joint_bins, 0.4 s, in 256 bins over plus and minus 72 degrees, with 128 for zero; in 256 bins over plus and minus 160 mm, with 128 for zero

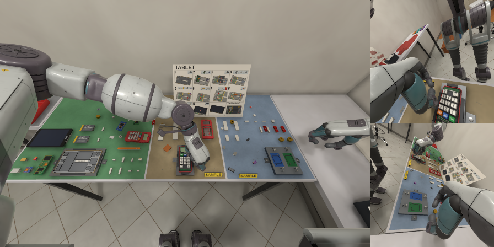R joints 111 101 -117 104 121 -60 -76, 415 -577 137, 1 0 -100, 43 90 0, 12, tips 24 35 133, 26 80 135, 9 54 93. L joints 96 30 -115 118 109 -47 -68, 364 -46 60, 1 -1 -100, 76 64 0, 0, tips 24 -43 133, 28 -68 136, 9 -55 80. Torso joints 553. Base. Head 0 53. Camera 123 2 665, 60 0 -80, 0 -100 0

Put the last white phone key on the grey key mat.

128 128 128 128 128 128 129 25 128 128 128 128 128 128 128 128 128 127 125 128 125 133 102 89 0 128 128 128 128 128 128 128 128 128 128 128 128 128 128 128
